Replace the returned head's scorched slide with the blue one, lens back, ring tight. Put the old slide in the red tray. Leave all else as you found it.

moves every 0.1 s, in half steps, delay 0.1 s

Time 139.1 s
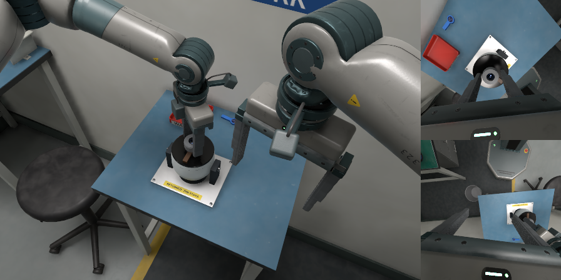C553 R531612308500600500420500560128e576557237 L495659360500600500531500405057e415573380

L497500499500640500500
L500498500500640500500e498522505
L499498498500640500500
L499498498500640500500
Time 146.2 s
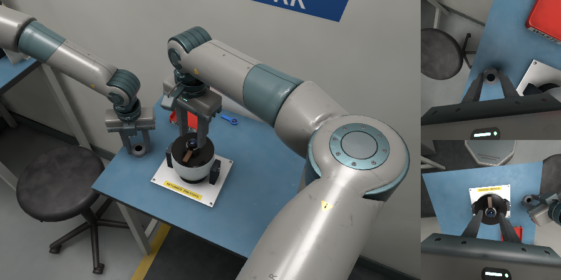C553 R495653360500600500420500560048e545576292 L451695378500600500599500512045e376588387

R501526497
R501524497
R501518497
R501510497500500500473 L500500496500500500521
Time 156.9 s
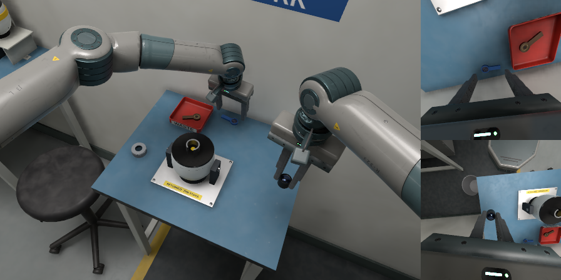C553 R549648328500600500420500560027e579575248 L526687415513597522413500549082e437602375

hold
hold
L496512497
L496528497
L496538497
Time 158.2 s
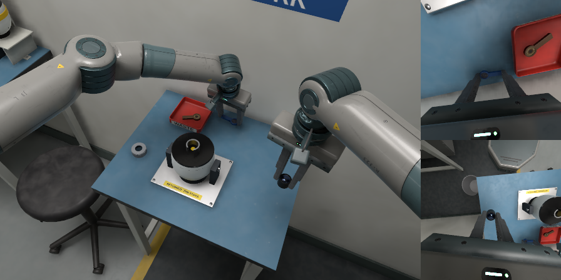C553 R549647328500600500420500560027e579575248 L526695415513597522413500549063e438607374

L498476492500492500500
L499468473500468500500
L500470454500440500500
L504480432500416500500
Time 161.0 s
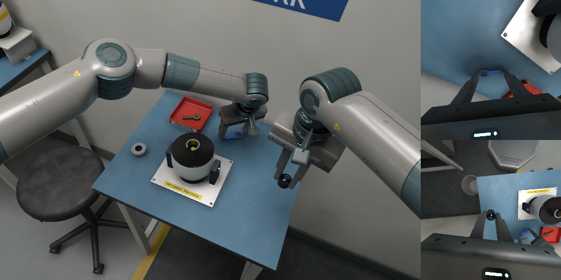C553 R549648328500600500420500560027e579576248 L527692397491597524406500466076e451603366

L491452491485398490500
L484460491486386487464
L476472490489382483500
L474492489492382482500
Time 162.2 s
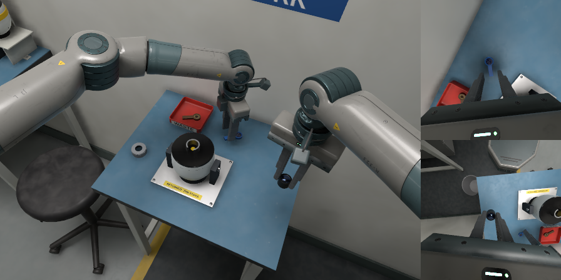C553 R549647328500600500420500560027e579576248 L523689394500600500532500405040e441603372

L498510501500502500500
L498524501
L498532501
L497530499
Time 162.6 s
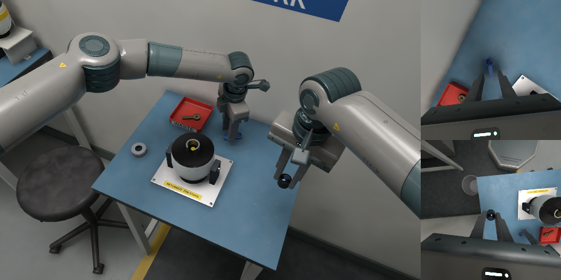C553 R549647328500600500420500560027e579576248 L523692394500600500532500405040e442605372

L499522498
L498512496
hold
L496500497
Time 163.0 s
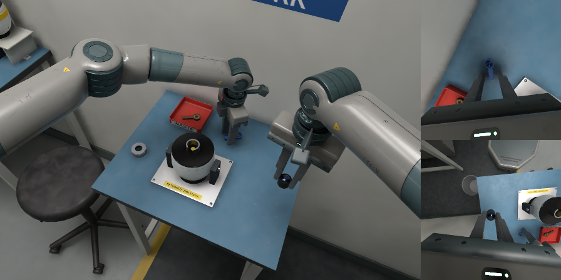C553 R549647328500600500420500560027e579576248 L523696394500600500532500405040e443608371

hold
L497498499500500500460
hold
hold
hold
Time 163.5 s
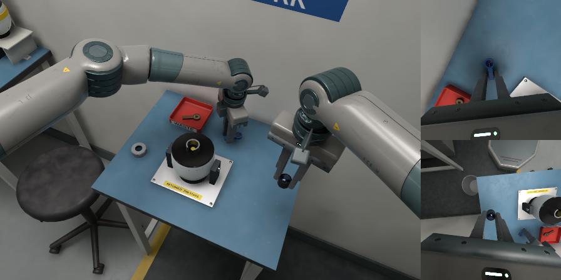C553 R549647328500600500420500560027e579576248 L523696394500600500531500405012e443608371

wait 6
L496476497
L496454497500498500500
L496420497500486500500
L493398492500474500500
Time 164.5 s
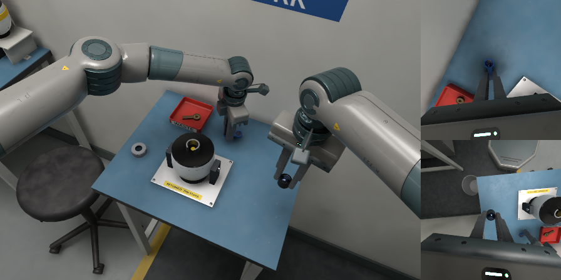C553 R549648328500600500420500560027e579576248 L523693394500600500532500405012e442606372

L486372483500464500500
L475358471500460500500
L461356450500458500500e454406516
L446368431498456501500e445408516
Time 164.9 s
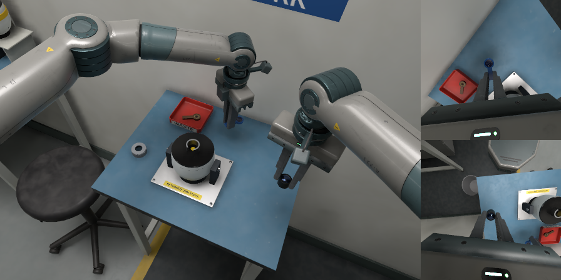C553 R549648328500600500420500560027e579576248 L521673392500600501549500413012e438593374

L429390409498458501500e430414518
L418416392498458501500e427430517
L409442379498458501500e428440514
L406464374496458502500
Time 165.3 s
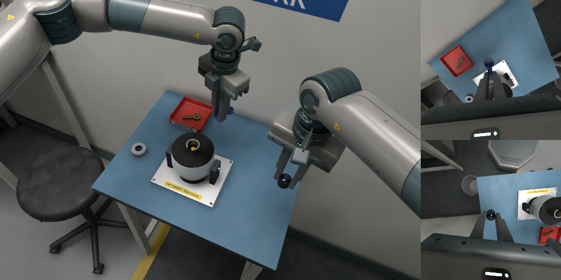C553 R549647328500600500420500560027e579575248 L511652378501600501569501428012e425577378

L407492380496458502500
L418520392496458502500
L443546424496462502500
L466558455496470502500
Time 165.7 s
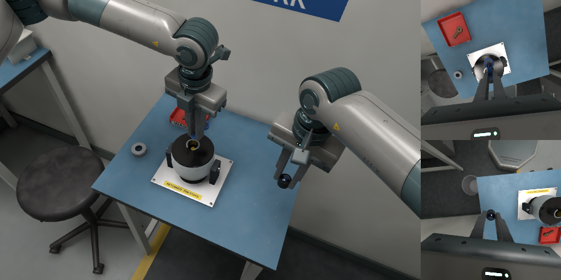C553 R549647328500600500420500560027e579575248 L495649357501600501585500448012e414570380

L485546481498482501500
L493524492
hold
hold
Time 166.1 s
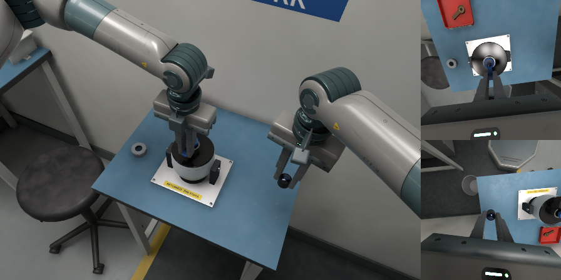C553 R549648328500600500420500560027e579575248 L491657352500600500592500460012e413573381

hold
L499502498
L500504500
L499508498
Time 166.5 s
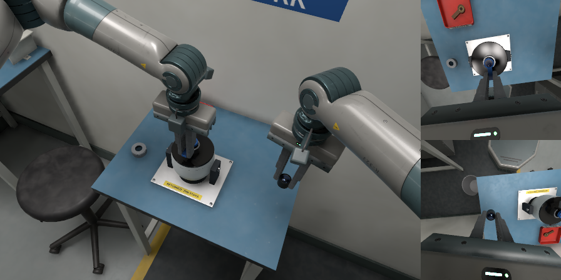C553 R549647328500600500420500560027e579575248 L491657352500600500592500460012e413573381

L499508498
L498510496
L497510499
hold
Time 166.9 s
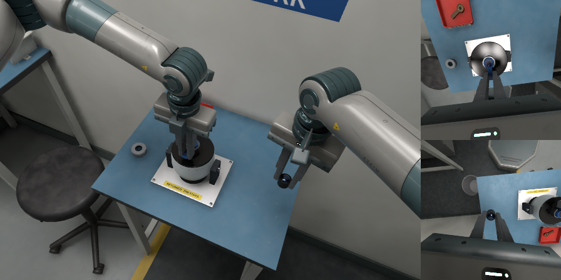C553 R549647328500600500420500560027e579575248 L491659352500600500592500460012e414574381

L497504499
hold
hold
hold
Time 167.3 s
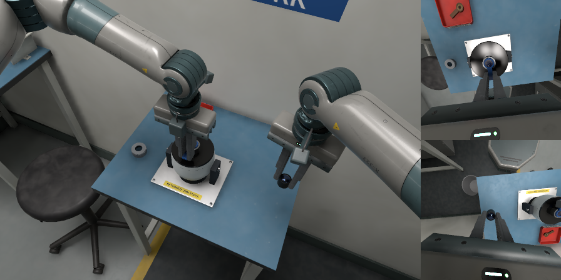C553 R549647328500600500420500560027e579575248 L491660352500600500592500460012e414574381

L499510498
L499522498
L499524498
L499516498
hold
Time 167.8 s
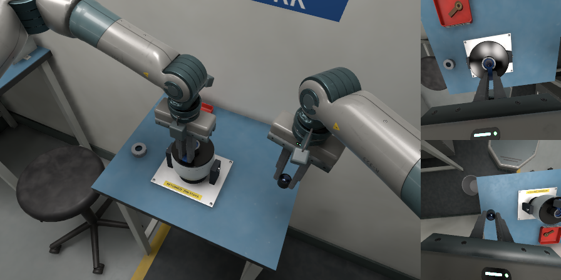C553 R549647328500600500420500560027e579575248 L491663352500600500592500460012e414576381

L497502499500500500518
hold
hold
hold
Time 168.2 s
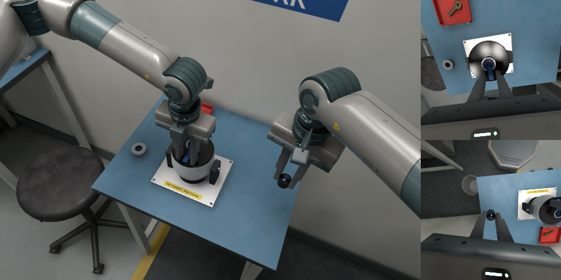C553 R549647328500600500420500560027e579575248 L491664352500600500592500460030e414577381

L499496498
L499480498e501488497
R496498500 L497460499500498500500e497476495
R483496507 L490434503500494500500e481458494
R466496517 L475420513500486500500e466456496
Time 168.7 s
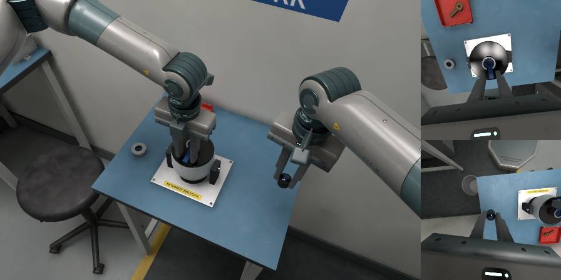C553 R549648328500600500420500560027e579575248 L491660352500600500592500461030e414575381

R444494531 L442432536500480500500
R424494544 L408458557500476500538
R402492558 L386494574500474500500
R386490567e441488596 L377522579500472500500
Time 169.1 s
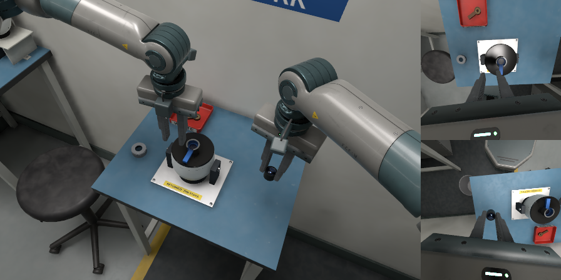C553 R539647334500600500420500560027e575575255 L481650358500600500596500472048e403568382

R377490572e430486602 L380548577500472500500
R376492573e422490604 L388570570500472500500
R373496572e415498603 L405594556501474502500
R375502571e412504598 L425612546501472502500
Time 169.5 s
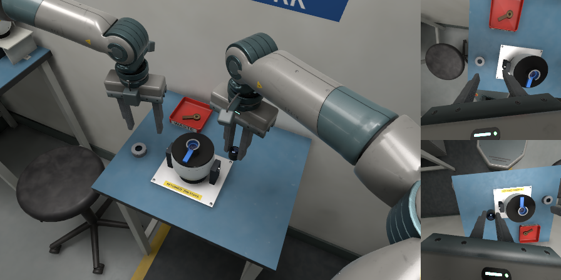C553 R518646347500600500420500560027e564572272 L461659372500600500599499489068e380574385

R385514565e415512590 L448620531501472502500
R401524557e423518576 L468616520500474500500
R431538540 L483600507502478499500
R460544522 L494580501502482499500
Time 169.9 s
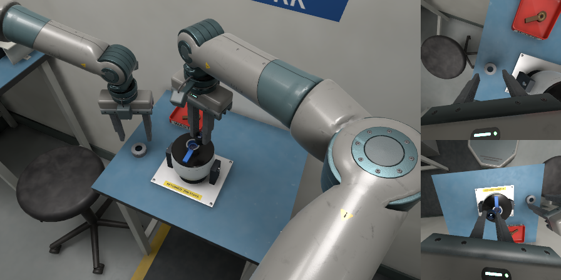C553 R498649358500600499420500560027e549573288 L452680378500600499600500505068e371585386

R483536507 L498548496503488501500
hold
hold
L499498498500500500500
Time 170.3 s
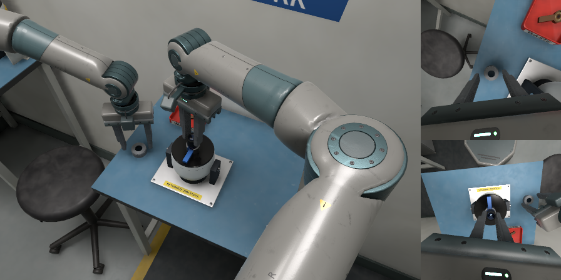C553 R495654361500600500420500560027e545577292 L451689378500600500599500512068e372591387

L499498498
hold
hold
hold
R503496496 L503496496
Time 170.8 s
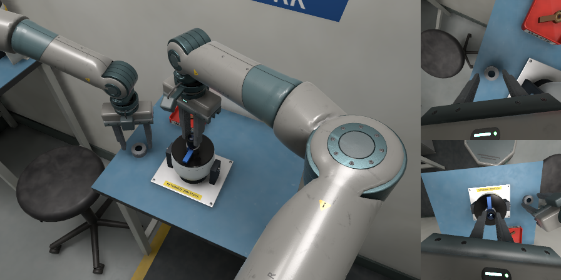C553 R495654361500600500420500560027e545577292 L451689378500600500599500512068e372591387

R503496494 L505496497
hold
hold
R501498497
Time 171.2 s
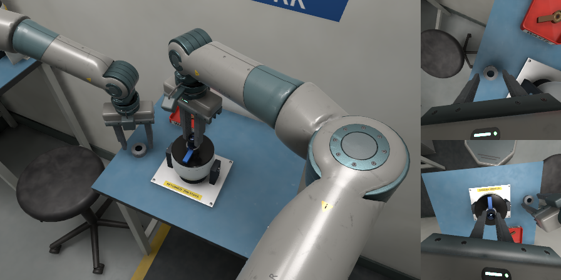C553 R495654360500600500420500560027e546577292 L452688378500600500599500512068e373591387

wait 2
L498512496
L498524496e510508501
L498534496
L501530497
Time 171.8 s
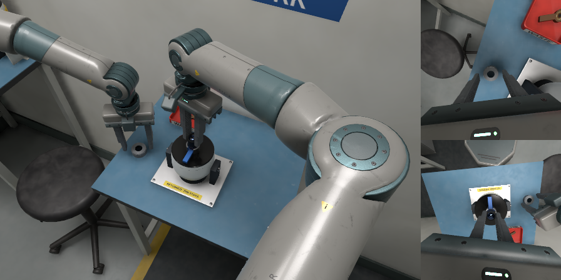C553 R495654360500600500420500560027e546577292 L451690378500600500599500512068e373592387

L501522497
L501512497
L501506497
hold
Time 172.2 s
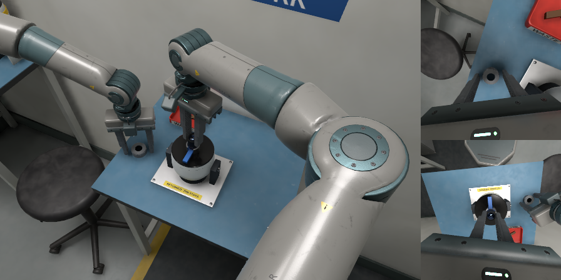C553 R495654360500600500420500560027e546577292 L451695378500600500599500512068e374594387

hold
L501498497500500500460
L499498498500500500460
L499496498500500500460
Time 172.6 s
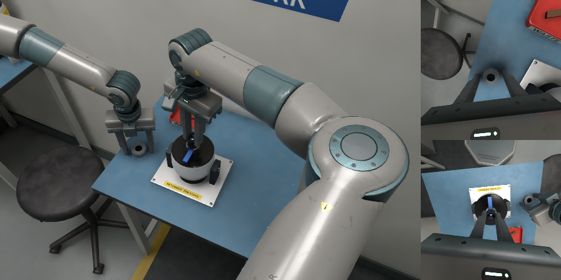C553 R495654360500600500420500560027e546577292 L451696378500600500599500512062e374594387

L499496498500500500490
L501496497500500500490
R501500497 L501498497500500500490
R501504497
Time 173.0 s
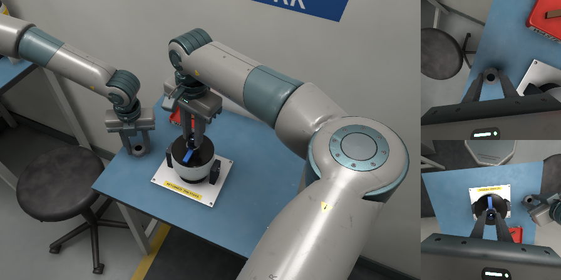C553 R495654360500600500420500560027e546577292 L451695378500600500599500512045e374594387

R501506497
R499508498
R498510496
R498510496
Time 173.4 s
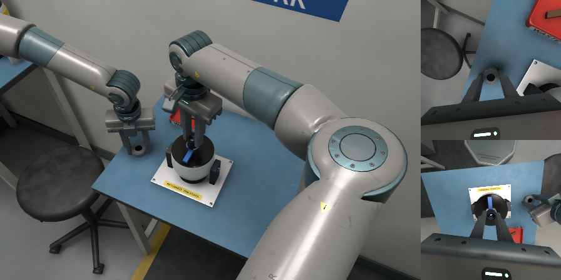C553 R495656360500600500420500560027e546578292 L451696378500600500599500512045e374594387

hold
R501502497
hold
hold
hold
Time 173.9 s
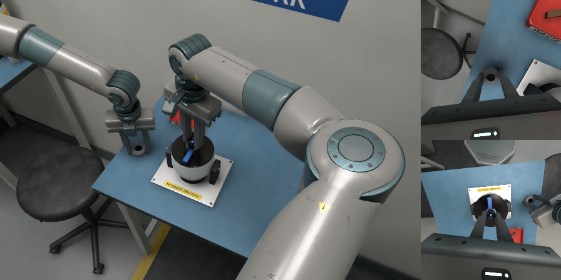C553 R495657360500600500420500560027e546579292 L451696378500600500599500512045e374594387

R501502497
R501508497
R501510497
R500508496
R500504496
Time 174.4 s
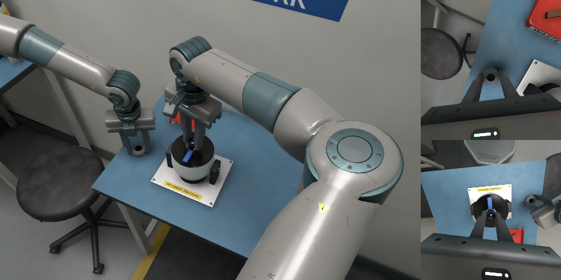C553 R495658360500600500420500560027e546579292 L451696378500600500599500512045e374594387

R500502496500500500520
hold
hold
hold
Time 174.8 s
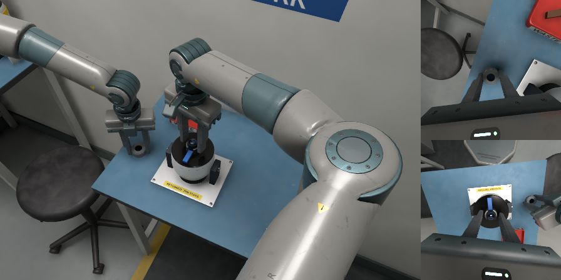C553 R495659360500600500420500560047e546580293 L451696378500600500599500512045e374594387

R501494497 L501494497
R501478497 L501478497
R502456495 L501458497502498499500
R506434481 L503430496502492499500
R511424458 L504408495500484500500
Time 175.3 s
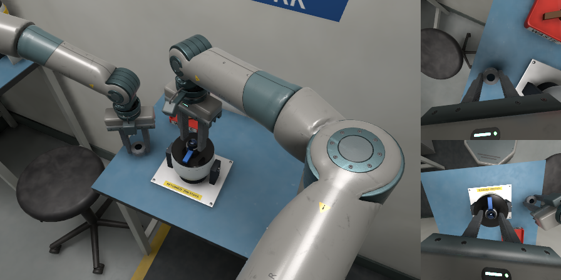C553 R495656360500600500420500560047e546578292 L452693378500600500599500512045e373593387

R522432420e545452445 L515384490498476501500e504440495
R535448385500500500540e566456425 L528370485499474503500
R542466361500500500540e581466406 L548366476501472502500
R545480350500500500540e583480398 L570372469501472502500
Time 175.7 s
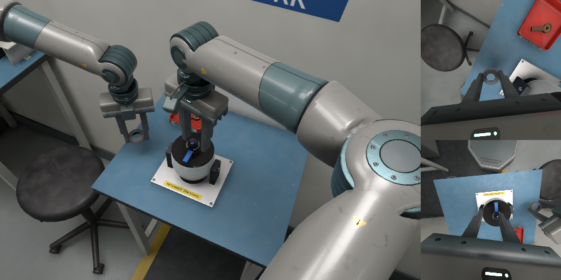C553 R498645349500600501420500560047e553570283 L454675377500600500597500524045e372583386

R545488345498500501540e580486392 L590388460500472500500
R543492346498500501540 L607406455500472500500
R541494354498500501530 L620426448500472500500
R537496368 L628444446500472500500
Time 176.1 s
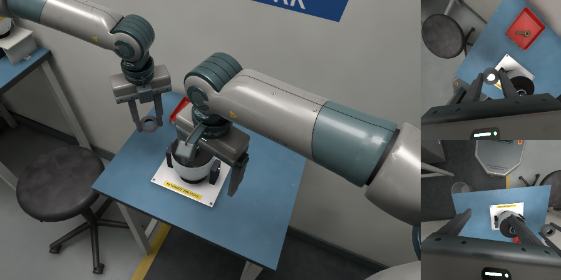C553 R506642323500600501420499560126e567566264 L468654371500600500592500540045e385571384

R532498389 L623468446500474500500
R525498413e530498429 L611494453499474498500
R514498447e515500460 L578524467501476497500
R504498475 L542542481501480497500
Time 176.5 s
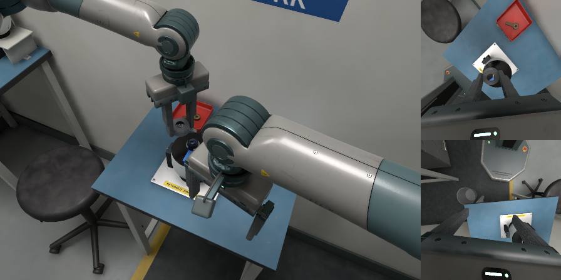C553 R512642303500600502420499560128e576566247 L489648362499600500584501555045e408566380

R498498492497500499500 L514538492
hold
hold
hold
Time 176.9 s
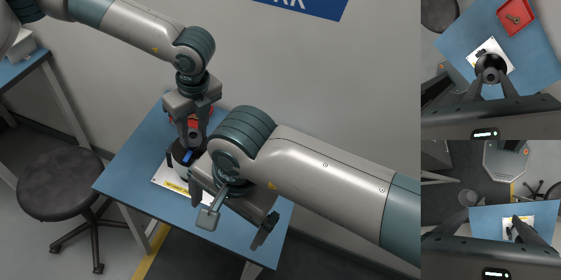C553 R513642300500600501420500560128e577566245 L495654360500600500579500562045e414569379

hold
hold
L498498501
R495500503 L496498502
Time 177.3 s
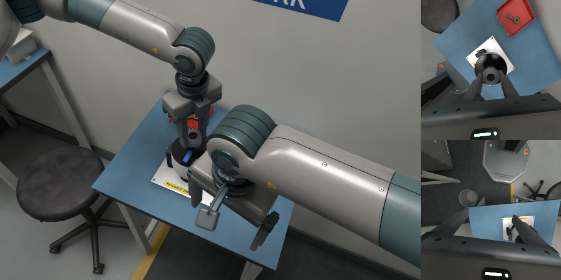C553 R513641300500600500420500560128e577566245 L495654360500600500579500562045e414569379

hold
L496498500
hold
hold
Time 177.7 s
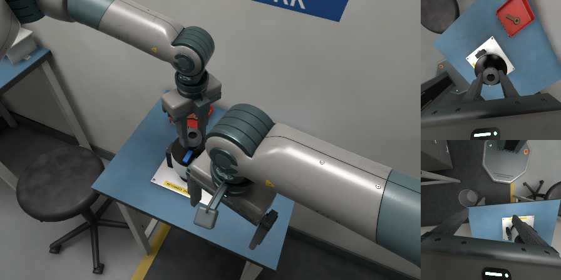C553 R513642301500600500420500560128e577566246 L495654360500600500579500562045e414569379

hold
L499516498
L499530498
L499534498
L499522498
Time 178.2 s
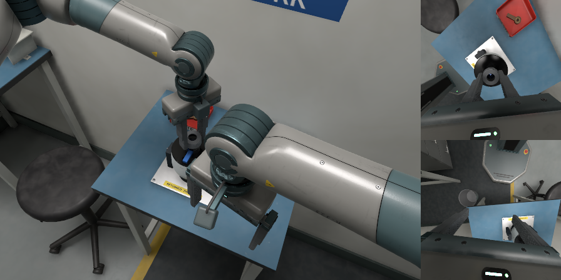C553 R513642300500600500420500560128e577566246 L495657360500600500579500562045e414570380

L499512498
L498508496500508500500
L499504498500548500500e503506501
L499502498500594500500
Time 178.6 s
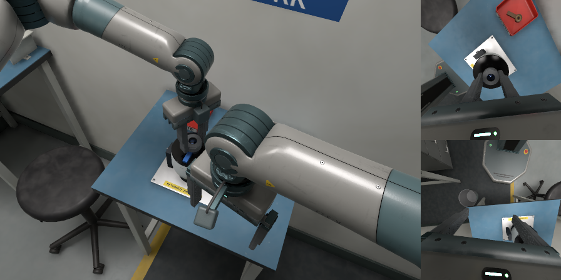C553 R513642300500600500420500560128e577566246 L495660360500600500581500559045e415572380

L499502498500628500500
L497502499500642500500
L497502499500644500500
L497502499500646500500
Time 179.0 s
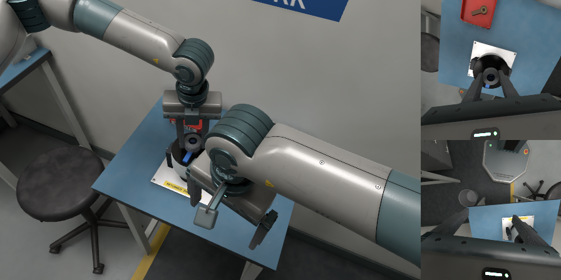C553 R513642301500600500420500560128e577566246 L495660360500600500599500490045e415575381

L497500499500642500500e500522504
L497500499500640500500
L497500499500640500500
L497500499500640500500
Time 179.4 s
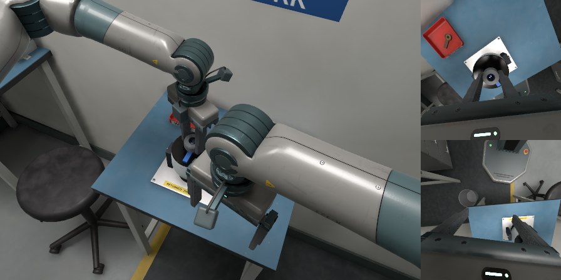C553 R513642300500600500420500560128e577566246 L495660360500600500558500418045e414578382

L497500499500638500500e502518504
L497500499500638500500
L497500499500638500500
L497500499500638500500
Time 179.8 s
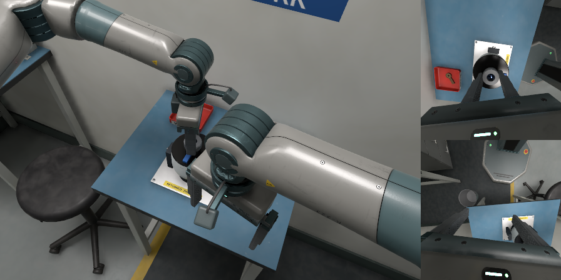C553 R513642301500600500420500560128e577566246 L495660360500600500478500403045e413581383

L497500499500636500500e501514502
L497500499500636500500
L497500499500636500500
L497500499500638500500
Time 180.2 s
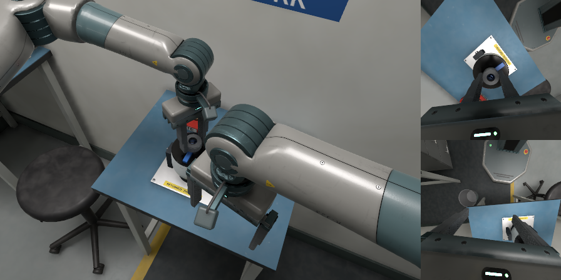C553 R513642300500600500420500560128e577566246 L495660360500600500413500451045e413584383

L497500499500638500500
L497500499500638500500e503512501
L497500499500638500500
L497500499500636500500
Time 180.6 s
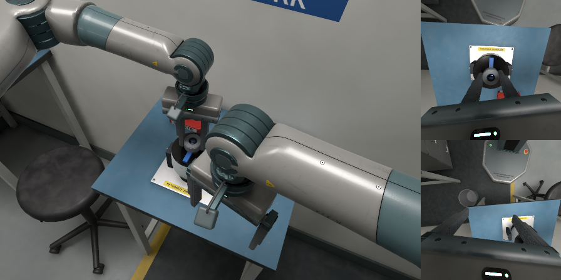C553 R513642301500600500420500560128e577566246 L495660360500600500405500531045e413587383

L497500499500636500500
L497500499500636500500
L497500499500628500500e504508500
L497500499500588500500
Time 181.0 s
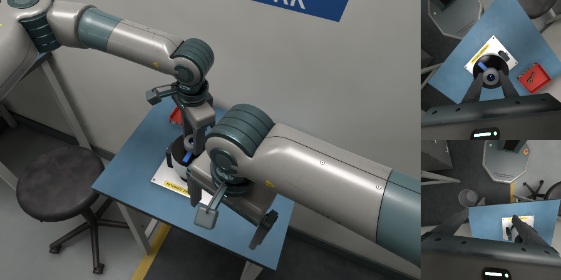C553 R513642300500600500420500560128e577566246 L495660360500600500458500591045e413589384

hold
hold
hold
L497500499500500500500
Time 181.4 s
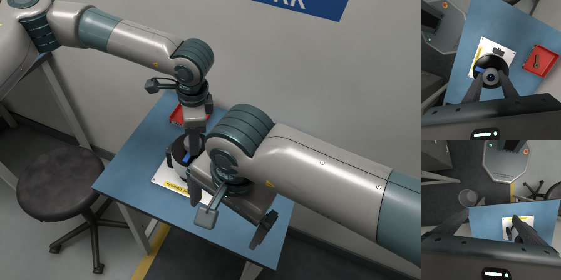C553 R513642300500600500420500560128e577566246 L495660360500600500486500599045e413589384

hold
L497500499500488500512
L497500499500448500500
L499498498500406500500
L499496498500376500500
